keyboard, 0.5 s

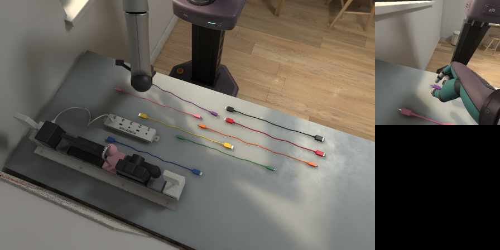R -238 952 699, -47 85 23, 43 0 90, 8, tips 15 31 125, 16 64 125, 6 44 74, -10 40 66, -21 39 59. Base. Camera 1797, -1 90 43, 100 1 0

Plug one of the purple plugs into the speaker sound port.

> d1 f7 w1 thumb 0 -1 1
